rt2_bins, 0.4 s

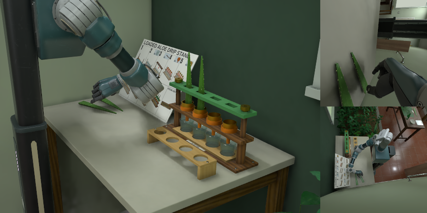R 226 241 44, -39 68 -62, -87 -49 2, 22, tips 15 21 125, 15 73 125, 6 43 74, -10 40 66, -21 39 60. Base. Camera -253 -1254 595, 44 83 -35, 89 -46 1

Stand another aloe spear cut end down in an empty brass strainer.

0 128 127 125 128 128 128 196 128 128 128 128 128 128 128 128 128 128 128 128 128 128 128 128 128 128
